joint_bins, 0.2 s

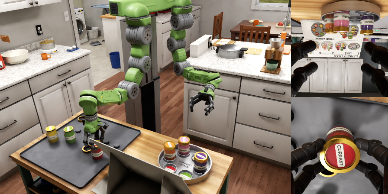R joints 80 4 33 75 122 145 112, 158 -628 95, 0 -1 -100, 34 -94 1, 39, tips 19 -27 146, 18 28 146, -18 29 146, -18 -28 145. L joints -15 -19 30 89 88 -83 -137, 433 -116 158, 18 -92 -34, 98 19 0, 67, tips 18 42 146, 18 -41 146, -18 -42 147, -18 42 146. Torso joints 820. Base. Camera 1074 -1182 883, -62 63 -46, 73 68 -5

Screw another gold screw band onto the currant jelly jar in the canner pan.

129 132 120 133 127 131 167 48 128 128 128 128 128 128 128 128 128 128 128 127 128 128 128 128 128 128 128 136 128 128 128 128 128 128 128 128 128 128 128 128 128 128 128 128
